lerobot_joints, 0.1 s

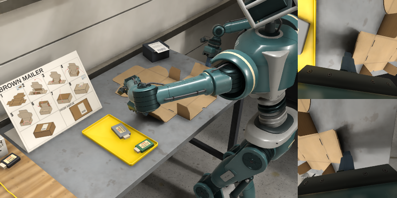R joints 66 63 -85 103 93 -64 35, 430 -245 53, 0 36 -93, 1 -93 -36, 0. L joints 86 63 -111 102 102 -55 31, 430 257 53, 0 -36 -93, 0 -93 36, 0. Torso joints 409. Base. Camera -489 1277 1120, 54 -61 -59, -76 -65 -1
{"right_j1.pos": 66.0, "right_j2.pos": 62.7, "right_j3.pos": -84.6, "right_j4.pos": 102.5, "right_j5.pos": 92.9, "right_j6.pos": -63.8, "right_j7.pos": 34.8, "right_grip.pos": 0, "left_j1.pos": 86.4, "left_j2.pos": 62.7, "left_j3.pos": -110.7, "left_j4.pos": 101.8, "left_j5.pos": 102.4, "left_j6.pos": -54.6, "left_j7.pos": 31.4, "left_grip.pos": 0, "t1.pos": 408.8, "forward.pos": 0.0, "left.pos": 0.0, "turn_left.pos": 0.0}

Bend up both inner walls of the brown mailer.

{"right_j1.pos": 68.2, "right_j2.pos": 59.2, "right_j3.pos": -84.3, "right_j4.pos": 105.2, "right_j5.pos": 90.1, "right_j6.pos": -66.2, "right_j7.pos": 42.1, "right_grip.pos": 0, "left_j1.pos": 88.4, "left_j2.pos": 60.2, "left_j3.pos": -110.0, "left_j4.pos": 105.6, "left_j5.pos": 99.7, "left_j6.pos": -55.7, "left_j7.pos": 39.2, "left_grip.pos": 0, "t1.pos": 408.9, "forward.pos": 0.1, "left.pos": 0.0, "turn_left.pos": 0.0}
